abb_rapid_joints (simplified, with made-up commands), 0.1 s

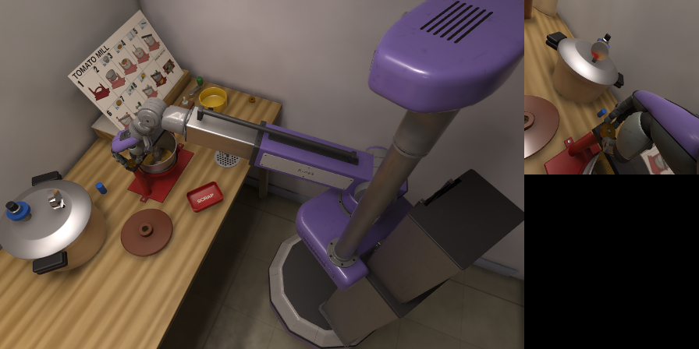R joints -45 101 167 12 -64 -18, 539 565 206, 1 3 -100, 47 88 3, 20, tips 11 30 122, 24 64 122, 5 66 124, -8 30 71, -17 31 62. Torso joints 600. Base. Camera -187 559 1069, 45 -31 -84, -55 -84 2
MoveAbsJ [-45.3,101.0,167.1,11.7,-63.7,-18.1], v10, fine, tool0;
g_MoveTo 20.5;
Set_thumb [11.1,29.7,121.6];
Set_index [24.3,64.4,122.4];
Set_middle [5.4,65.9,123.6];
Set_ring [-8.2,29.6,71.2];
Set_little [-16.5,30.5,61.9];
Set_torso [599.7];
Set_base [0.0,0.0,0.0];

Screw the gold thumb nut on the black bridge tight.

MoveAbsJ [-47.2,101.2,160.0,3.0,-62.1,-4.6], v400, fine, tool0;
g_MoveTo 5.5;
Set_thumb [21.4,65.3,103.8];
Set_index [21.2,49.4,117.7];
Set_middle [4.9,44.0,113.6];
Set_ring [-8.2,28.6,67.2];
Set_little [-15.6,30.4,59.1];
